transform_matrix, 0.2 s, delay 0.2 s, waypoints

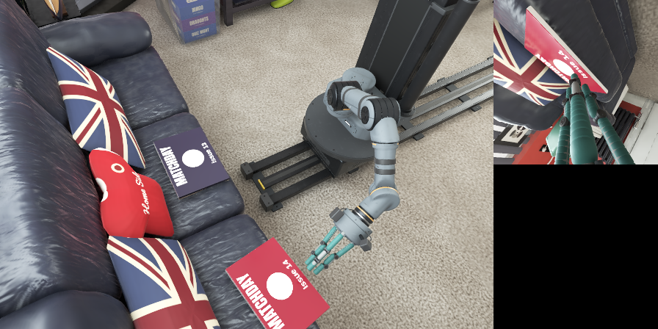R 620 518 454, 85 17 -50, -49 -7 -87, 25. Base. Camera 935 664 1443, -26 -48 -84, -88 47 1
matrix: 0.183 -0.494 0.850 0.620 -0.983 -0.073 0.170 0.518 -0.022 -0.867 -0.498 0.454; gripper: 0.025
base: 0.000 0.000 0.000

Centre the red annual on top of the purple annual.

matrix: 0.162 -0.109 0.981 0.610 -0.987 -0.021 0.160 0.503 0.004 -0.994 -0.111 0.417; gripper: 0.042
base: 0.001 0.000 0.000
